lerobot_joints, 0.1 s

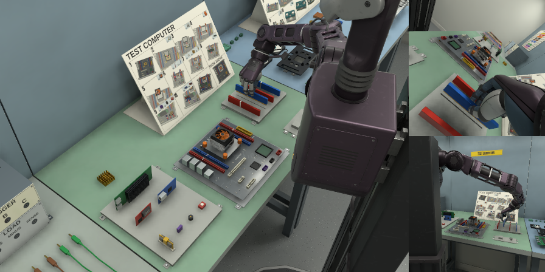R joints 3 73 -23 54 125 -75 -115, 307 -508 52, 0 0 -100, 35 94 0, 3, tips 13 31 104, 20 46 105, 5 46 105, -8 33 51, -18 33 46. Torso joints 798. Base. Camera 134 670 1043, 20 -67 -72, -96 -29 0
{"j1.pos": 2.5, "j2.pos": 72.7, "j3.pos": -23.3, "j4.pos": 53.8, "j5.pos": 124.9, "j6.pos": -75.0, "j7.pos": -114.7, "grip.pos": 3, "thumb_x.pos": 12.9, "thumb_y.pos": 30.9, "thumb_z.pos": 104.1, "index_x.pos": 20.4, "index_y.pos": 46.0, "index_z.pos": 105.3, "middle_x.pos": 5.2, "middle_y.pos": 46.2, "middle_z.pos": 105.1, "ring_x.pos": -8.2, "ring_y.pos": 33.2, "ring_z.pos": 51.1, "little_x.pos": -17.5, "little_y.pos": 32.7, "little_z.pos": 45.9, "t1.pos": 798.0, "forward.pos": 0.0, "left.pos": 0.0, "turn_left.pos": 0.0}

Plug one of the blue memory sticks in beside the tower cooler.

{"j1.pos": -6.4, "j2.pos": 81.3, "j3.pos": -19.2, "j4.pos": 65.0, "j5.pos": 132.1, "j6.pos": -71.1, "j7.pos": -109.8, "grip.pos": 0, "thumb_x.pos": 13.8, "thumb_y.pos": 41.6, "thumb_z.pos": 100.0, "index_x.pos": 19.0, "index_y.pos": 40.2, "index_z.pos": 103.2, "middle_x.pos": 5.2, "middle_y.pos": 41.1, "middle_z.pos": 103.0, "ring_x.pos": -8.2, "ring_y.pos": 33.2, "ring_z.pos": 49.5, "little_x.pos": -17.3, "little_y.pos": 32.6, "little_z.pos": 44.4, "t1.pos": 798.2, "forward.pos": 0.1, "left.pos": 0.0, "turn_left.pos": 0.0}
